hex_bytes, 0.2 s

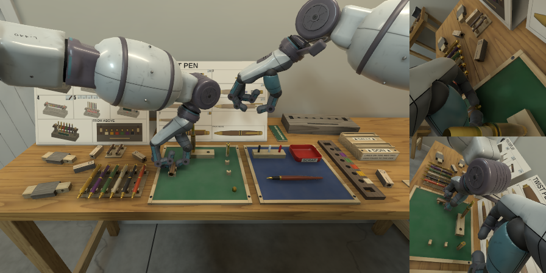R 134 244 518, 1 100 0, -93 1 36, 12, tips 24 35 134, 26 81 135, 9 54 93. L -96 413 470, 14 96 -26, 99 -11 10, 1, tips 24 -42 133, 27 -72 135, 9 -54 92. Base. Head 0 32. Camera 420, 0 53 84, 100 0 0

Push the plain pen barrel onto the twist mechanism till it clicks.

800800800800800800E69800800800800800800800800800800800800800800800FFF80C7C67E681282C7EE8008007ED800800800800800
